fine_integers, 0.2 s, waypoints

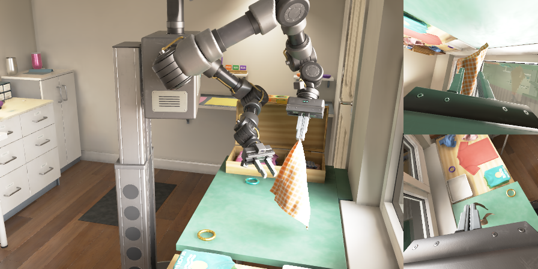R 462 -280 358, -21 -57 -79, -94 35 0, 2. L 393 -139 170, 36 -84 -41, 92 40 0, 30. Base. Camera 209 -1473 742, -4 95 -31, 100 4 1
46219,-27954,35793,14620,-21000,5026,167,39257,-13930,17018,11380,17301,-7342,2953,0,0,0

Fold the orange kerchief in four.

46134,-27910,35719,14740,-20998,5000,326,39256,-13855,17058,11381,17302,-7342,2953,-19,0,3
